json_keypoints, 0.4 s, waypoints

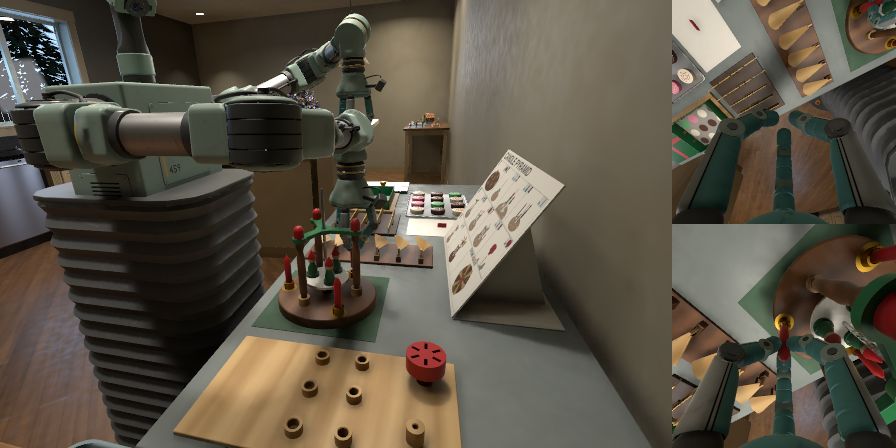R 465 40 103, 0 0 -100, -94 -34 0, 8, tips 0 -12 145, 10 6 146, -10 6 146. L 423 297 322, 0 0 -100, -1 -100 0, 14, tips 0 15 147, 13 -8 147, -13 -8 147. Base. Camera 614 -660 401, -24 91 -33, 97 24 -4
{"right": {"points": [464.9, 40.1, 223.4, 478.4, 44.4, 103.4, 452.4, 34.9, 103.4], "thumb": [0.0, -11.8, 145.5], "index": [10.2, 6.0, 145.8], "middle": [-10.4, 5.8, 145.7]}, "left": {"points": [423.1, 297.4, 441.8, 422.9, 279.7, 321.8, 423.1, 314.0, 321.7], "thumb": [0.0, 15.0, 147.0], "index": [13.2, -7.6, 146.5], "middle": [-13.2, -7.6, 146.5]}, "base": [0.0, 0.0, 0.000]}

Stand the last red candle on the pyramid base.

{"right": {"points": [467.6, 34.3, 212.9, 474.7, 41.2, 92.9, 455.9, 34.3, 93.0], "thumb": [0.0, 1.6, 138.2], "index": [-7.2, -4.4, 134.0], "middle": [7.2, -4.4, 133.9]}, "left": {"points": [422.9, 297.2, 441.8, 422.7, 279.7, 321.9, 422.9, 314.0, 321.7], "thumb": [0.0, 14.8, 146.9], "index": [12.9, -7.7, 146.4], "middle": [-12.9, -7.7, 146.4]}, "base": [-0.1, 0.0, 0.000]}
